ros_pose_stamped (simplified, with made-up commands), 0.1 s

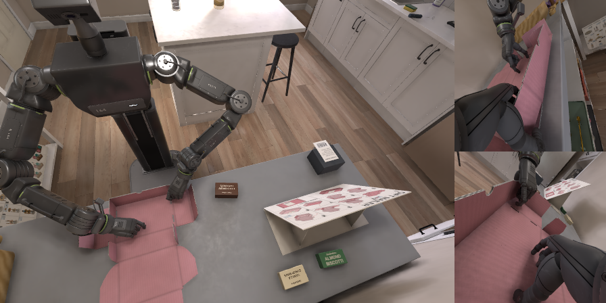R 516 -49 832, 1 1 -100, 26 97 1, 46, tips 11 0 101, 12 80 103, 5 37 62, -8 33 55, -18 33 50. L 419 138 829, 3 -2 -100, -64 77 -3, 29, tips 13 -11 91, 13 -68 91, 5 -36 62, -8 -34 55, -18 -32 50. Base. Camera 787 193 1689, -50 22 -84, 30 95 7
right_pose: {position: {x: 0.5163, y: -0.0494, z: 0.8318}, orientation: {x: 0.129, y: 0.992, z: 0.004, w: 0.003}}
right_gripper: {position: 0.0458}
right_thumb: {thumb_x: 0.0110, thumb_y: -0.0002, thumb_z: 0.1010}
right_index: {index_x: 0.0124, index_y: 0.0796, index_z: 0.1029}
right_middle: {middle_x: 0.0054, middle_y: 0.0367, middle_z: 0.0624}
right_ring: {ring_x: -0.0081, ring_y: 0.0334, ring_z: 0.0551}
right_little: {little_x: -0.0181, little_y: 0.0327, little_z: 0.0498}
left_pose: {position: {x: 0.4192, y: 0.1380, z: 0.8288}, orientation: {x: -0.339, y: 0.941, z: -0.014, w: 0.009}}
left_gripper: {position: 0.0288}
left_thumb: {thumb_x: 0.0132, thumb_y: -0.0105, thumb_z: 0.0908}
left_index: {index_x: 0.0131, index_y: -0.0676, index_z: 0.0914}
left_middle: {middle_x: 0.0052, middle_y: -0.0362, middle_z: 0.0620}
left_ring: {ring_x: -0.0079, ring_y: -0.0343, ring_z: 0.0549}
left_little: {little_x: -0.0183, little_y: -0.0324, little_z: 0.0500}
base: {forward: 0.0000, left: 0.0000, turn_left: 0.000}

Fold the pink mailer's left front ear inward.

right_pose: {position: {x: 0.5168, y: -0.0503, z: 0.8232}, orientation: {x: 0.130, y: 0.991, z: -0.002, w: 0.000}}
right_gripper: {position: 0.0466}
right_thumb: {thumb_x: 0.0090, thumb_y: 0.0018, thumb_z: 0.1010}
right_index: {index_x: 0.0110, index_y: 0.0840, index_z: 0.1025}
right_middle: {middle_x: 0.0054, middle_y: 0.0367, middle_z: 0.0625}
right_ring: {ring_x: -0.0082, ring_y: 0.0338, ring_z: 0.0551}
right_little: {little_x: -0.0178, little_y: 0.0327, little_z: 0.0496}
left_pose: {position: {x: 0.4460, y: 0.1302, z: 0.8323}, orientation: {x: -0.256, y: 0.967, z: -0.016, w: 0.003}}
left_gripper: {position: 0.0350}
left_thumb: {thumb_x: 0.0122, thumb_y: -0.0055, thumb_z: 0.0938}
left_index: {index_x: 0.0121, index_y: -0.0726, index_z: 0.0954}
left_middle: {middle_x: 0.0052, middle_y: -0.0362, middle_z: 0.0621}
left_ring: {ring_x: -0.0079, ring_y: -0.0343, ring_z: 0.0545}
left_little: {little_x: -0.0181, little_y: -0.0329, little_z: 0.0496}
base: {forward: 0.0000, left: 0.0001, turn_left: 0.000}
